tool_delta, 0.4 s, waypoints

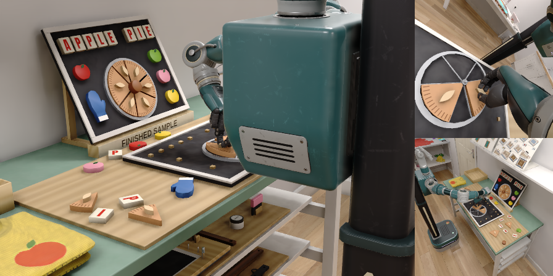R 32 427 1307, -11 99 -10, 62 -1 -78, 8, tips 15 36 124, 24 59 125, 6 59 125, -10 43 56, -22 42 51. Base. Camera 480, -1 30 95, 100 2 0

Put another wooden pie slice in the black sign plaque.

R497500507500511500492t501512496i499494498m499494497r500500500l500500500 B500500500
